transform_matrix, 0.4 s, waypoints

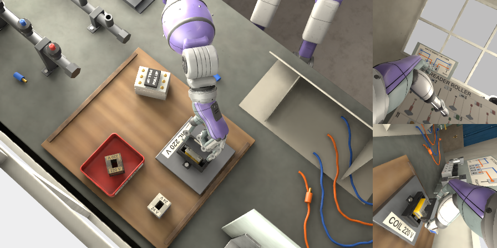R 631 -153 94, 59 -23 -78, 36 93 -1, 40, tips 16 9 125, 16 83 126, 6 44 63, -10 42 56. L 381 303 271, 37 -88 -30, -89 -25 -37, 96, tips 15 12 123, 21 -106 124, 4 -106 125, -13 -107 122. Base. Camera 913 -144 1125, -30 -5 -95, -33 94 5
right matrix: -0.728 0.356 0.585 0.631 0.271 0.934 -0.232 -0.153 -0.629 -0.010 -0.777 0.094; gripper: 0.040; thumb: 0.016 0.009 0.125; index: 0.016 0.083 0.126; middle: 0.006 0.044 0.063; ring: -0.010 0.042 0.056
left matrix: -0.249 -0.893 0.374 0.381 -0.405 -0.254 -0.878 0.303 0.879 -0.371 -0.299 0.271; gripper: 0.096; thumb: 0.015 0.012 0.123; index: 0.021 -0.106 0.124; middle: 0.004 -0.106 0.125; ring: -0.013 -0.107 0.122
base: 0.000 0.000 0.000

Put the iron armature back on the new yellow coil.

right matrix: -0.729 0.356 0.585 0.631 0.271 0.934 -0.232 -0.154 -0.629 -0.010 -0.777 0.085; gripper: 0.025; thumb: 0.017 0.039 0.119; index: 0.018 0.054 0.120; ring: -0.010 0.042 0.057
left matrix: -0.249 -0.893 0.374 0.381 -0.405 -0.254 -0.878 0.303 0.880 -0.371 -0.299 0.271
